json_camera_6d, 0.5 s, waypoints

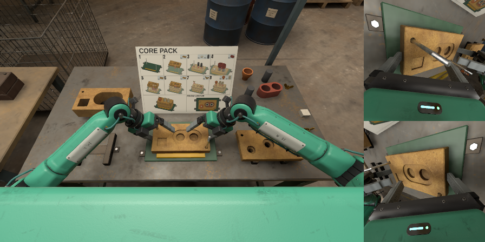R 77 49 681, -58 43 69, 82 30 49, 110. L -87 52 680, 58 43 69, 81 -33 -48, 110. Base. Head 0 57. Camera 669, 0 -54 -84
{"right": {"position": [0.077, 0.049, 0.681], "rotation": [-0.006, -0.849, 0.529, 0.816, 0.302, 0.494], "gripper": 0.110}, "left": {"position": [-0.087, 0.052, 0.680], "rotation": [-0.020, -0.844, 0.535, 0.813, -0.325, -0.483], "gripper": 0.110}, "base": [0.000, 0.000, 0.000], "head": [0.000, 0.995]}

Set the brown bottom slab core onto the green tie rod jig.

{"right": {"position": [0.105, 0.035, 0.665], "rotation": [-0.008, -0.852, 0.524, 0.775, 0.326, 0.542], "gripper": 0.105}, "left": {"position": [-0.114, 0.043, 0.659], "rotation": [-0.019, -0.858, 0.513, 0.783, -0.332, -0.526], "gripper": 0.110}, "base": [0.000, 0.000, 0.000], "head": [0.000, 0.993]}
